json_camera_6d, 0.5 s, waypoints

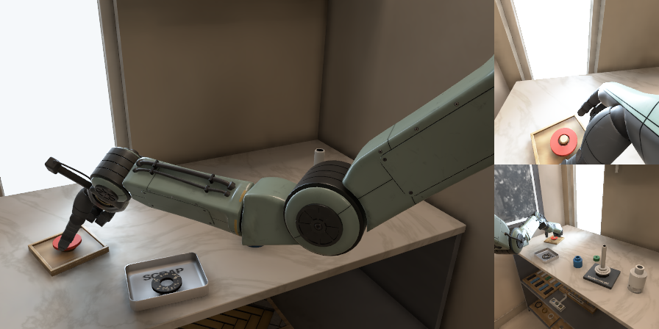R -344 125 905, -57 74 36, 5 -41 91, 63, tips 20 0 149, 20 113 150, 8 52 90, -13 49 79. Base. Camera 550, 1 -91 -41
{"arm": {"position": [-0.344, 0.125, 0.905], "rotation": [-0.819, -0.541, -0.191, 0.055, -0.405, 0.913], "gripper": 0.063, "thumb": [0.020, 0.000, 0.149], "index": [0.020, 0.113, 0.150], "middle": [0.008, 0.052, 0.090], "ring": [-0.013, 0.049, 0.079]}, "base": [0.000, 0.000, 0.000]}

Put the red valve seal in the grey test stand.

{"arm": {"position": [-0.366, 0.153, 0.921], "rotation": [-0.817, -0.545, -0.189, 0.064, -0.412, 0.909], "gripper": 0.035, "thumb": [0.020, 0.020, 0.149], "index": [0.020, 0.092, 0.150], "middle": [0.008, 0.052, 0.089], "ring": [-0.013, 0.049, 0.079]}, "base": [0.000, 0.000, 0.000]}
